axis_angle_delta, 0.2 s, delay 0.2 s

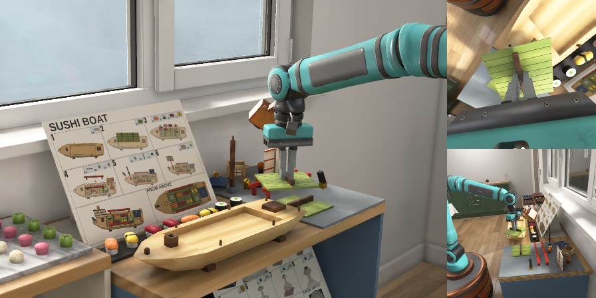R 656 -61 126, 0 -1 -100, 45 89 -1, 9. Camera -448 1062 596, 74 -62 -25, -64 -77 2

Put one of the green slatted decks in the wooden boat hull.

position: -1.6 11.4 -1.3; rotation: 0.01 0.00 1.00 24.5; gripper: 0.6
